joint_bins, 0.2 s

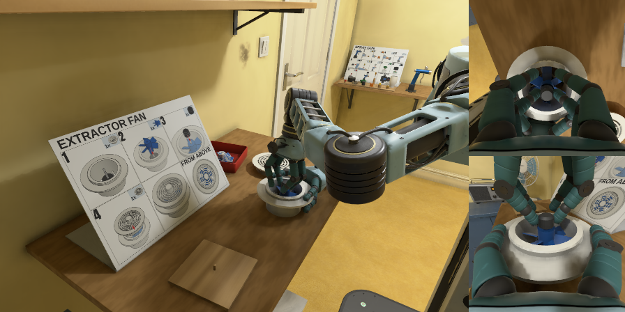R joints 8 1 -52 87 -111 17 -153, 404 224 43, 39 92 -11, 92 -39 1, 112, tips 20 -68 130, 19 71 128, -19 70 130, -19 -70 129. L joints 63 59 -69 120 -112 102 43, 414 257 83, 4 19 -98, 97 -24 0, 23, tips 19 19 131, 19 -20 131, -19 -17 131, -19 17 131. Torso joints 724. Base. Camera 162 936 520, 45 -77 -45, -85 -52 2

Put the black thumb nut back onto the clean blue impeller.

128 128 128 128 128 128 128 255 128 128 128 128 128 128 128 128 128 128 128 128 131 139 123 137 124 106 43 52 128 128 128 128 128 128 128 118 133 128 138 133 128 128 128 128
